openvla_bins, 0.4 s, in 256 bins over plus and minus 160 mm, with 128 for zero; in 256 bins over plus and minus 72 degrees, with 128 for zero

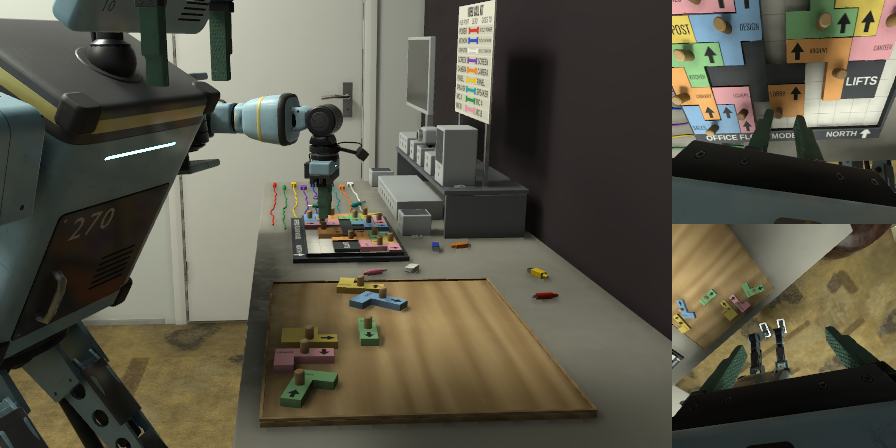R -150 -158 754, 0 97 24, -37 22 -90, 110. L -25 -29 1663, 0 97 24, -19 23 -95, 30. Base. Camera 444, 0 -97 -24

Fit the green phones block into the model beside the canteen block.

128 128 128 128 128 128 255 152 112 57 128 138 131 68 128 128 128
